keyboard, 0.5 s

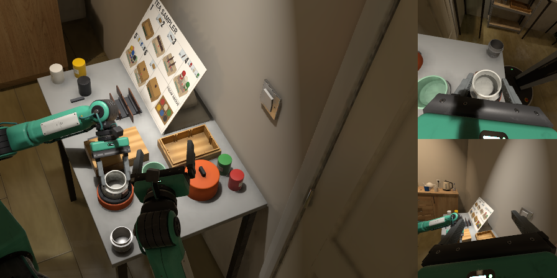R -15 937 716, 2 7 100, 93 -36 1, 110. L -165 1321 893, 22 65 -73, -94 -7 -34, 65. Camera 1418, 7 78 63, 100 -9 0

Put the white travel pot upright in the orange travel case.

L> d1 f14 s1 k2 l3 x10
